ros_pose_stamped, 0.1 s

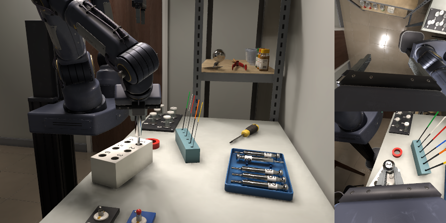R 333 -421 156, -17 69 -70, 97 24 0, 18. L 150 469 457, 0 0 -100, 0 -100 0, 110. Base. Camera 508 -1163 362, -12 96 -25, 99 13 0
right_pose: {position: {x: 0.3334, y: -0.4215, z: 0.1556}, orientation: {x: -0.568, y: -0.728, z: -0.237, w: 0.303}}
right_gripper: {position: 0.0184}
left_pose: {position: {x: 0.1502, y: 0.4685, z: 0.4571}, orientation: {x: 1.000, y: 0.000, z: -0.001, w: 0.000}}
left_gripper: {position: 0.1100}
base: {forward: 0.0000, left: 0.0000, turn_left: 0.000}

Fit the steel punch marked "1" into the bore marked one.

right_pose: {position: {x: 0.3331, y: -0.4213, z: 0.1508}, orientation: {x: -0.568, y: -0.728, z: -0.237, w: 0.303}}
right_gripper: {position: 0.0003}
left_pose: {position: {x: 0.1503, y: 0.4684, z: 0.4571}, orientation: {x: 1.000, y: 0.000, z: 0.000, w: 0.001}}
base: {forward: -0.0001, left: 0.0000, turn_left: 0.000}
